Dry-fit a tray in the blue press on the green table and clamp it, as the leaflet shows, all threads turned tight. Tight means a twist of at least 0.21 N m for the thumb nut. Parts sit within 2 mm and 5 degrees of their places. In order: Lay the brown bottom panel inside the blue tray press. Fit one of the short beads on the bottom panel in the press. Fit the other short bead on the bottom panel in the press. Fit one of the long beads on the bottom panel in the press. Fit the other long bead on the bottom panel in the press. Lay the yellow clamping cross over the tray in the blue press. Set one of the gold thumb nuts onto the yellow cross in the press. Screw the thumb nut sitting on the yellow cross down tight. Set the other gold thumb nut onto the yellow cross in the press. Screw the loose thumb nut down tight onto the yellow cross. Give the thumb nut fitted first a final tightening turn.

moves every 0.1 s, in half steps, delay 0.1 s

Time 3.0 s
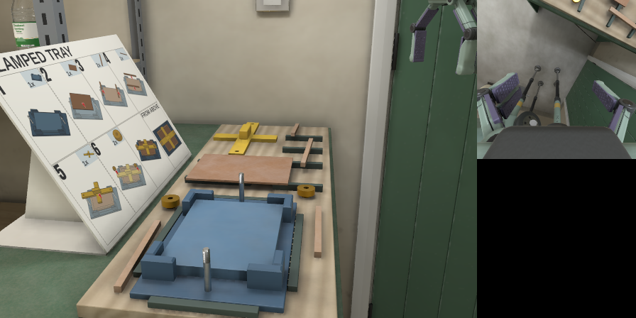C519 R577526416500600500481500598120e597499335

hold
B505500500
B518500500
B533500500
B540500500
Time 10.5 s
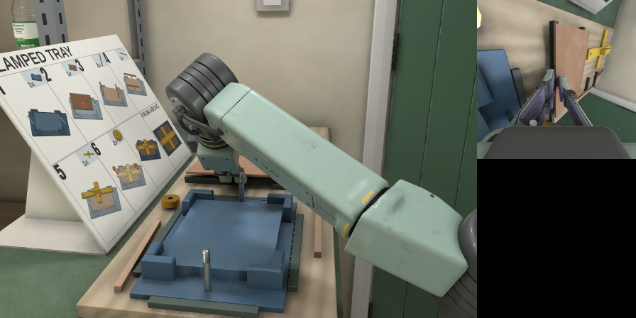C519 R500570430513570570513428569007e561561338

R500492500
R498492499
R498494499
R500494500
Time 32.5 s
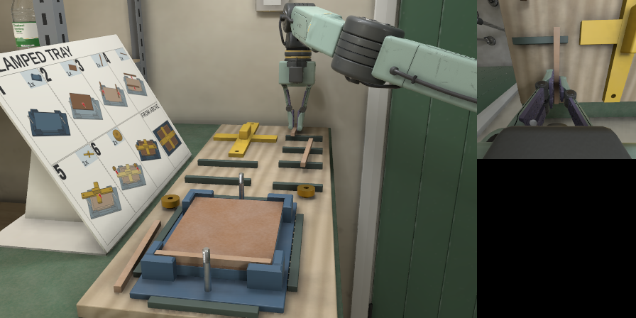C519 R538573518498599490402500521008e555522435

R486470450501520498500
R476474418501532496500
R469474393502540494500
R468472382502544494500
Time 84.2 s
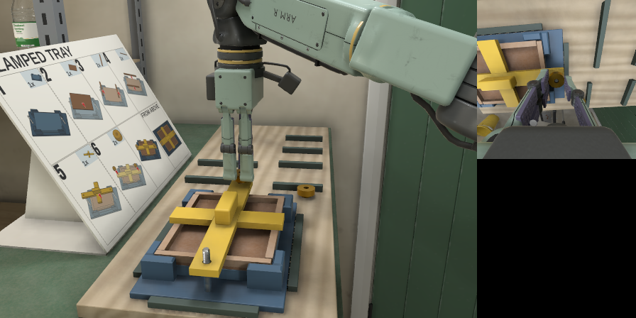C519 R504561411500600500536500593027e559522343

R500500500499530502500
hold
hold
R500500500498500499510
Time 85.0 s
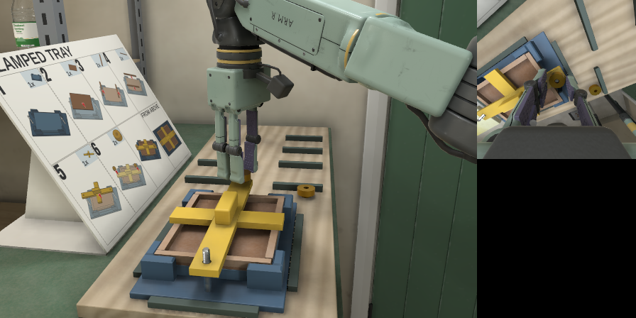C519 R503561411500600499565501576036e559523344

R500500500502450501500
R500500500502406501500
R500500500500382500500
R499500502500378500500
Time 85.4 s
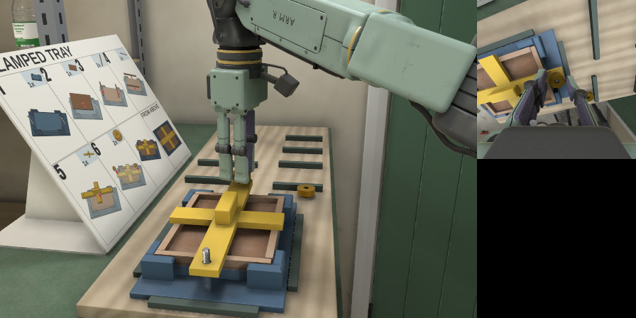C519 R503561411500600500537500593036e559522343

R500500500500376500500
R500500500502376501500
R500500500502374501500
R498500499500376500500e513464504
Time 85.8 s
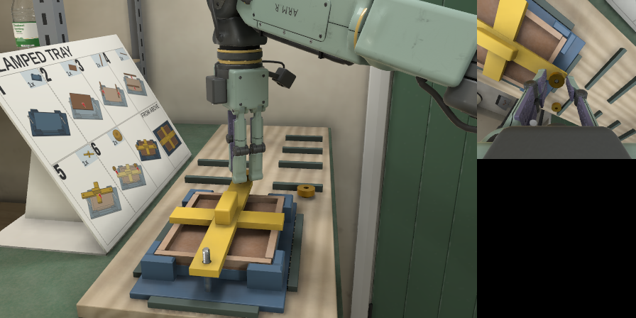C519 R504561411500600500453500588036e561517343

R500500500500378500500
R500498500500376500500e506486500
R500500500502378501500e502498499
R500500500502376501500e502496499
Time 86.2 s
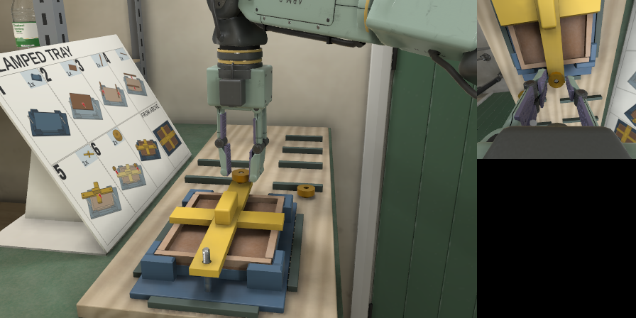C519 R504561411499600499402500519036e563511344

R501500498500378500500e501502498
R500498500500378500500
R500502500500378500500e498506499
R500500500500376500500
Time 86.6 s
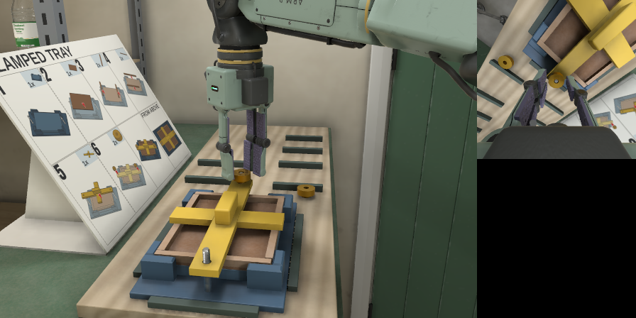C519 R503561411500600499430499429036e563510344

R500500500502376501500e499508496
R501498498500380500500e501502498
R500500500500380500500e498504499
R500500500500374500500e498502501
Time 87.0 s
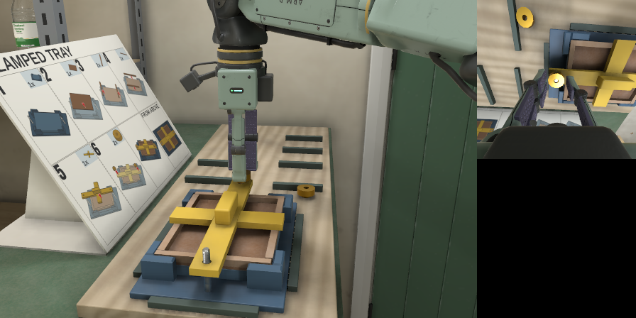C519 R504561411500600500498500400036e563511344

R500500500502376501500
R500502500502376501500e501504498
R500500500500376500500
R501500502500376500500e498504501
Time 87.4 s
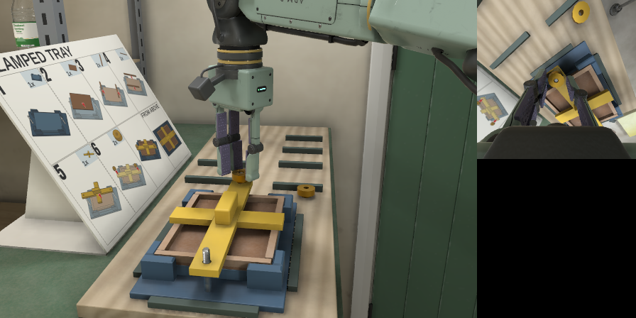C519 R503561411499600500576501435036e564510344

R500498500500378500500e498502499
R500500500502384501486
R500502500500424500500
hold
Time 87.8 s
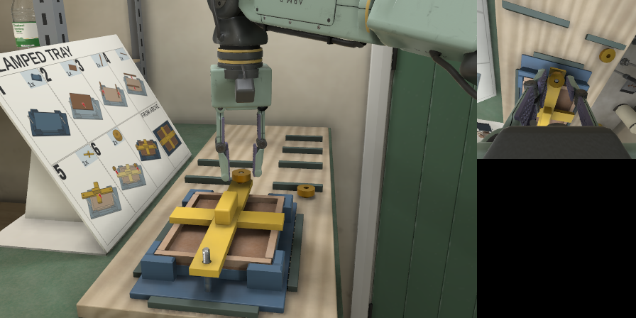C519 R503561411499600500599501516036e564510344

hold
hold
hold
hold
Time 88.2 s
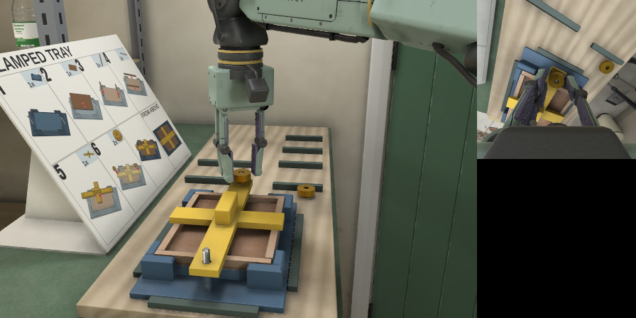C519 R504561411499600499596501528033e564509344

hold
hold
hold
R498500499500508500493
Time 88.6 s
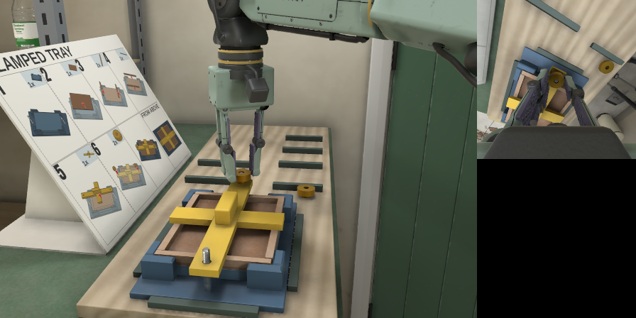C519 R504561411499600499596501528028e564509344

R498500499500548500504
R498500499500592500500
R498500499500616500500
R498500499500626500500e487538494
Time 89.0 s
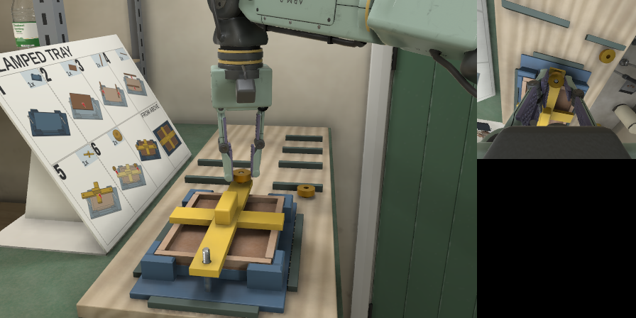C519 R504561411499600499599500486028e563512344

R500500500500624500500
R500500500500624500500
R500500500500622500500
R500500500500622500500
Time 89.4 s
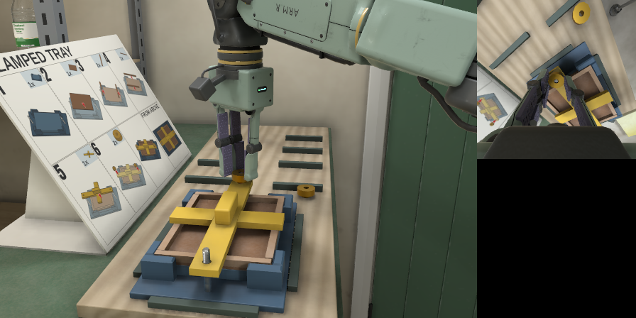C519 R504561411499600500552500414028e560519343

R500500500500622500500e500500500
R500500500500624500500
R500500500498626499500
R500500500498624499500e499496502
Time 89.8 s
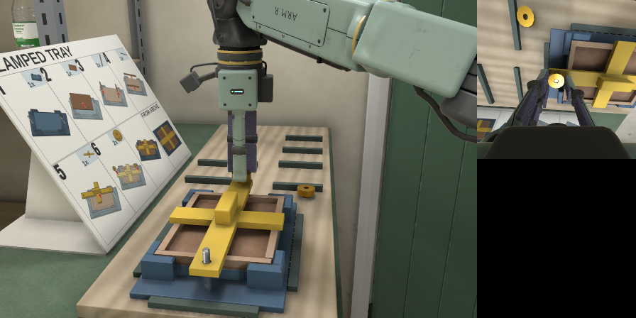C519 R503561411499600500479500402028e560520343

R500500500500622500500
R500500500500624500500
R500500500498622499500e502494501
R501500498498624499500
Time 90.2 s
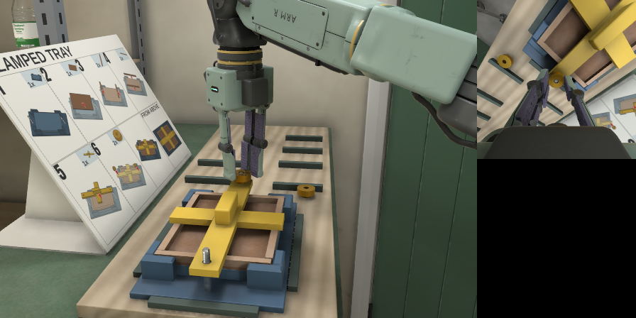C519 R503561411499600500407499464027e560521343

R501500498500624500500e500500500
R501500498500624500500e504492499
R501500498498624499500
R501500498498622501500
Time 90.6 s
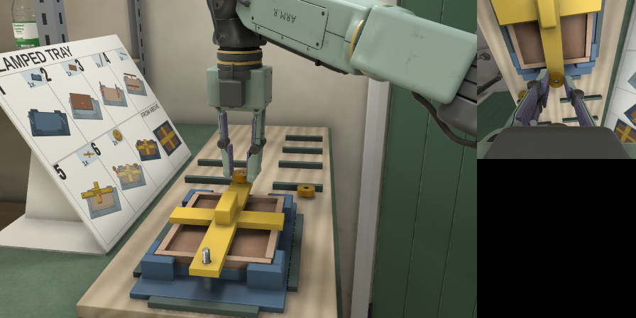C519 R503561411500600500408499540027e560520343

R501500498498624499500e502496499
R501500498500622500500
R499500498500622500500
R499500498498624499500e502494501
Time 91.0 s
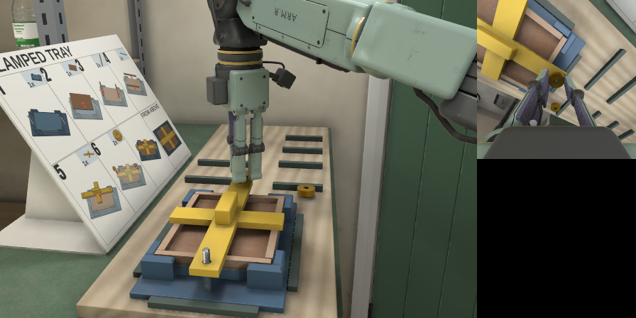C519 R504561411499600500483500598027e559522343

R498500499498622499500
R498500499498614501500e500500500
R498500499499574502500
R498500499499530502500
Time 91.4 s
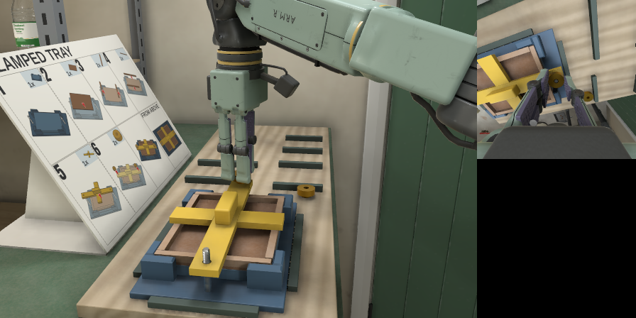C519 R504561411500600500554500584027e559521343

hold
hold
R498500499500498500510
R498500499500498500508
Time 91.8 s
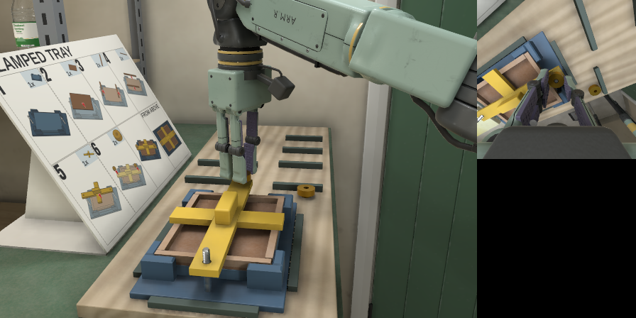C519 R504561411500600500565500576027e559521343

hold
hold
R500500500499492502500
R500500500500452500500
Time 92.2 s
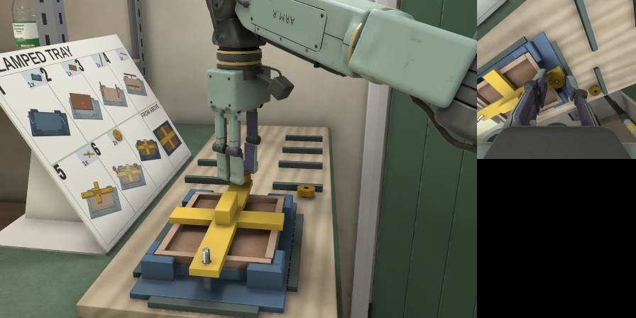C519 R503561411500600500565500576036e559521343

R500500500500406500500
R500500500500384500500
R500498500500380500500
R500500500502376501500
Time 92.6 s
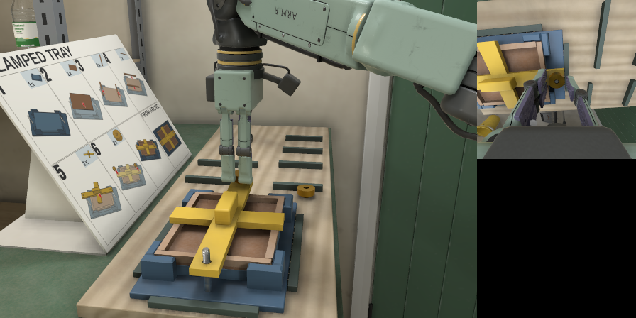C519 R503561411499600499516501599036e561518343

R500500500502376501500
R500500500500376500500
R500498500500378500500e507480504
R500500500502378501500e504492501
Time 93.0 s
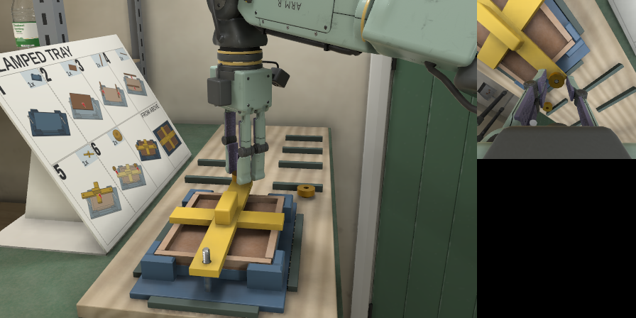C519 R503561411500600499434500575036e563512344

R501500498502376501500
R501500498500376500500e500500500
R500500500500376500500
R499502502502378501500e496508499
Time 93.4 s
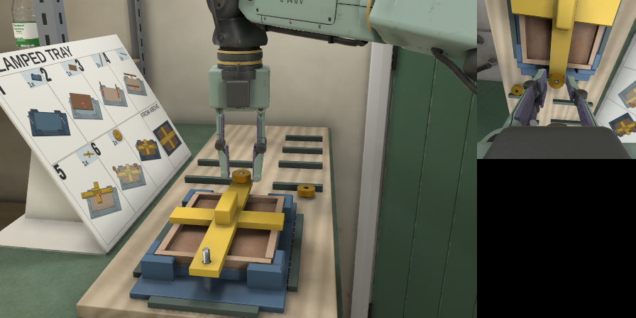C519 R504561411500600500401499487036e563510344

R500500500500376500500e501502498
R500500500500378500500e498502501
R500500500500376500500e500500500
R500500500502378501500e502498499
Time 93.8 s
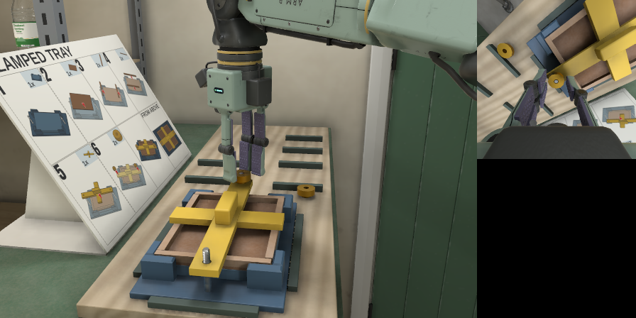C519 R503561411500600499439499421036e563511344

R501500498502378501500e499504498
R500500500500376500500
R500500500500378500500e498506499
R500498500500378500500e500504500
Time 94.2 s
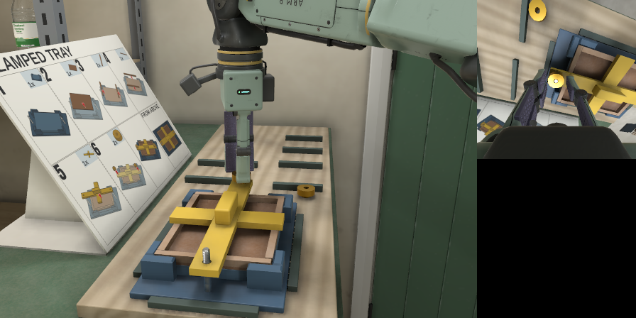C519 R503561411500600500521500402036e563510344

R500500500502376501500e500500500
R500500500500376500500e500498500
R502500501500378500500
R499500502500378500500e507484504
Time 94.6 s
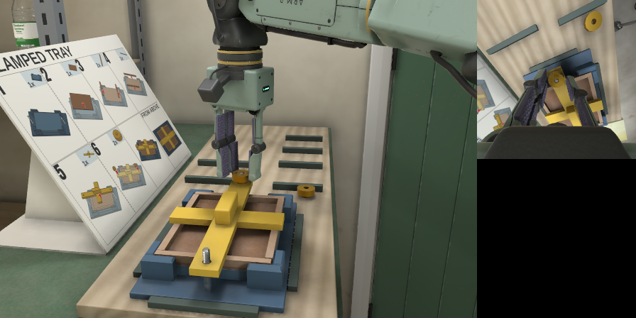C519 R504561411499600500589500454036e563511344

R500500500500386500464e500500500
R500500500502426501500
R500500500502472501500
R500500500500494500500
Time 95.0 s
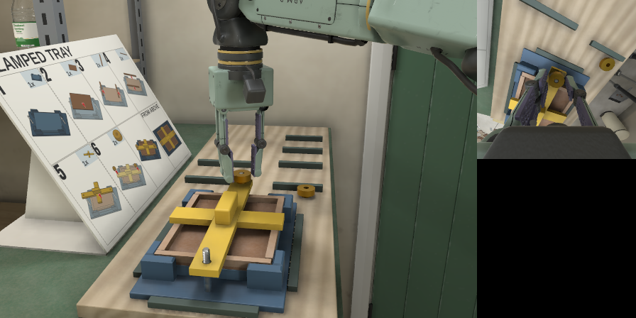C519 R504561411499600500596501526030e564510344

hold
hold
R498500499500510500500
R498500499500550500500
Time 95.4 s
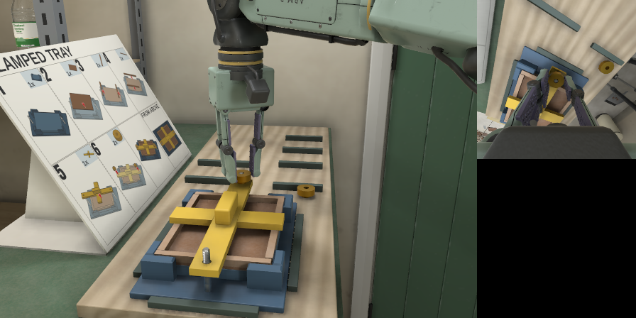C519 R504561411500600500596500529028e564510344

R498500499500594500500
R498500499500618500500e487536496
R498500499500626500500
R500500500500626500500
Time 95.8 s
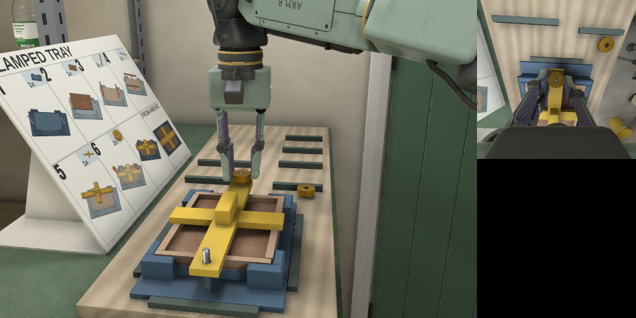C519 R504561411500600500597500476027e562514343

R500500500500622500500
R500500500500624500500
R500500500500624500500e496510501
R500500500500622500500e498502501
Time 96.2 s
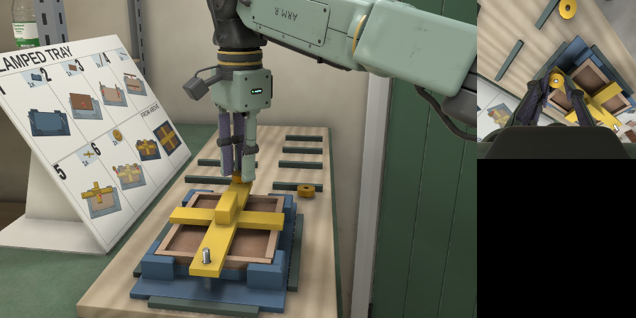C519 R503561411499600500542500409027e560520343

R500500500498622499500
R500500500498624499500e502494501
R502500501500624500500
R502500501500626500500
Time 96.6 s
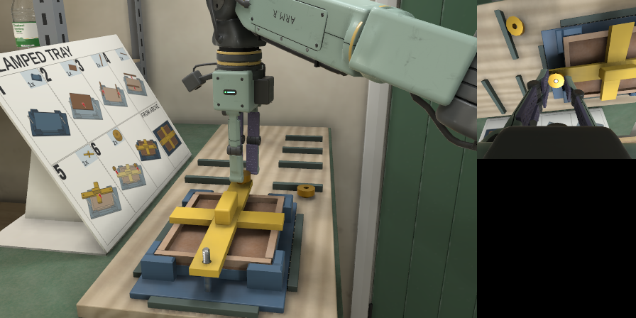C519 R503561411500600500458500409027e560520343

R502500501498624499500e499498502
R502500501498624499500e504488501
R501500498498622499500
R501500498500624500500e501502498
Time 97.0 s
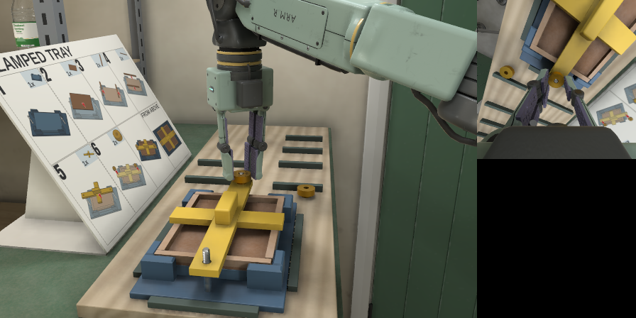C519 R503561411499600500403499474027e560520343

R501500498500624500500e502494499
R501500498498624499500
R501500498498624501500e498506501
R501500498498622499500e502494501
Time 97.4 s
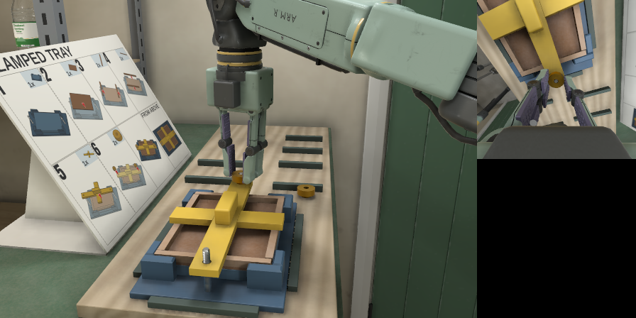C519 R503561411500600500419500559027e560520343

R501500498498624499500
R501500498498624499500e500498500
R499500498498622499500e501492502
R499500498498622499500
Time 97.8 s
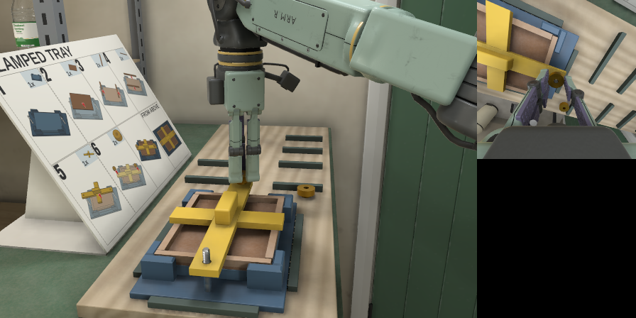C519 R504561411500600500493500600027e560521343

R499500498498614501500
R499500498499574502500
R498500499499532502500
hold
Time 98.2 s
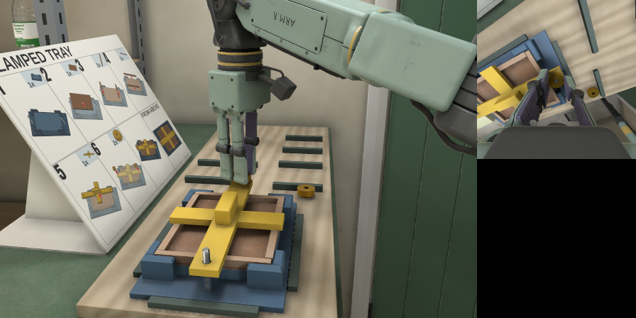C519 R504561411500600500563500578027e559522343

hold
R498500499500498500511
hold
hold
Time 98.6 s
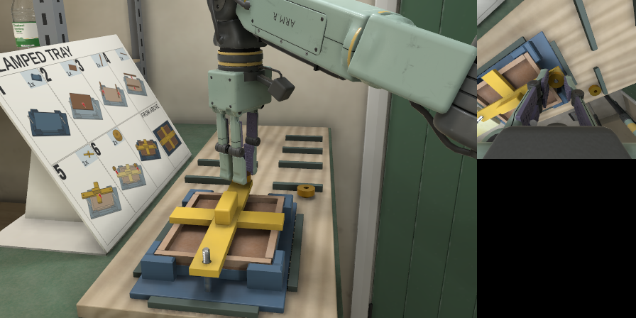C519 R504561411500600500565500576029e559523343

hold
hold
hold
R500484500
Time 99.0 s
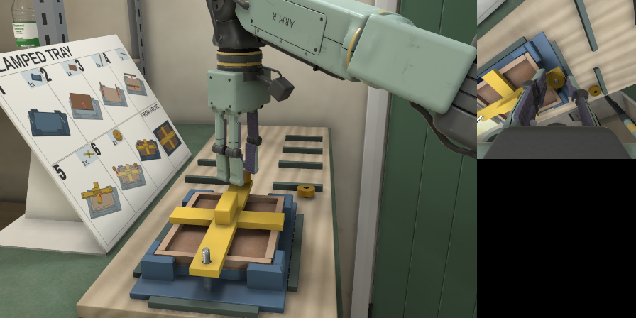C519 R503561411500600500565500576039e559522343

R502468501500498500500
R508448502500486500500
R517442507500468500504
R530468511500442500500
